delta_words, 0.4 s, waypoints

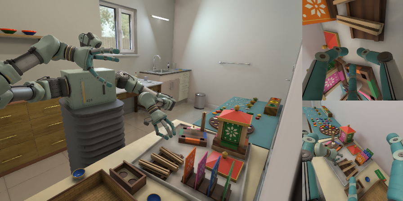R -153 57 664, 95 28 13, 6 23 -97, 142, tips 0 -82 147, 71 41 147, -71 41 147. L 103 425 746, 53 71 -47, -76 64 10, 32, tips 0 19 147, 17 -9 147, -30 -17 147. Base. Camera 521, 0 30 96, 100 -1 0

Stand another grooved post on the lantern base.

R right 0 L left 46 down 16 near 36 tipaway 5 cw 6 tipleft 9i500500500m501500500 B500500500
